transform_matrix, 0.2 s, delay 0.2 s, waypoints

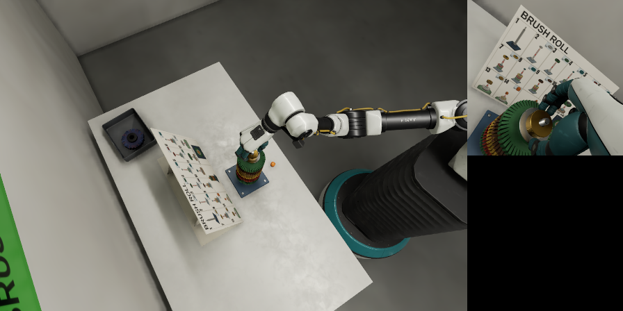R 570 -572 271, 0 0 -100, 97 -26 0, 42, tips 15 18 125, 23 75 125, 6 76 125, -10 40 66, -21 39 60. Base. Camera 871 -366 1145, -26 -26 -93, -74 67 2
matrix: 0.257 0.966 -0.002 0.570 0.966 -0.257 0.002 -0.572 0.001 -0.002 -1.000 0.271; gripper: 0.042; thumb: 0.015 0.018 0.125; index: 0.023 0.075 0.125; middle: 0.006 0.076 0.125; ring: -0.010 0.040 0.066; little: -0.021 0.039 0.060
base: 0.000 0.000 0.000

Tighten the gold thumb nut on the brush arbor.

matrix: 0.254 0.967 0.004 0.569 0.967 -0.254 0.004 -0.570 0.005 0.002 -1.000 0.271; thumb: 0.016 0.019 0.125; ring: -0.010 0.040 0.065
